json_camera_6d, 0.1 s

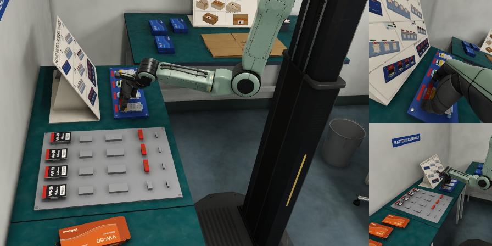R -255 -85 1561, -38 78 49, -19 -59 78, 32, tips 19 20 149, 19 89 150, 8 53 81, -13 50 72. Base. Camera 911, 9 -80 -59
{"arm": {"position": [-0.255, -0.085, 1.561], "rotation": [-0.904, -0.205, -0.376, -0.193, -0.589, 0.785], "gripper": 0.032, "thumb": [0.019, 0.020, 0.149], "index": [0.019, 0.089, 0.150], "middle": [0.008, 0.053, 0.081], "ring": [-0.013, 0.050, 0.072]}, "base": [0.000, 0.000, 0.000]}

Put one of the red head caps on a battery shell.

{"arm": {"position": [-0.255, -0.080, 1.564], "rotation": [-0.906, -0.199, -0.374, -0.192, -0.594, 0.781], "gripper": 0.017, "thumb": [0.020, 0.026, 0.148], "index": [0.020, 0.084, 0.149], "middle": [0.008, 0.053, 0.081], "ring": [-0.013, 0.050, 0.072]}, "base": [0.000, 0.000, 0.000]}
